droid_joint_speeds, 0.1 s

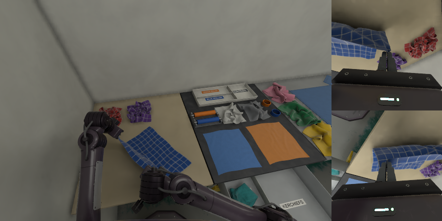R joints 11 18 -67 120 -19 -102 120, 302 27 955, 37 -4 -93, 52 84 17, 2. L joints 1 -4 8 110 -10 -89 -33, 514 247 967, 36 -2 -93, 52 83 19, 2. Torso joints 857. Base. Head 0 49. Camera 133 1 1565, 66 0 -75, 0 -100 0

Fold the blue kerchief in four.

[-0.19, 0.12, 0.36, 0.01, 0.04, 0.18, -0.32, 0.97, 0.14, 0.16, -0.33, -0.29, 0.11, 0.14, 0.26, 0.97, 0.000, 0.000, 0.000, 0.00, 0.00, 0.00]
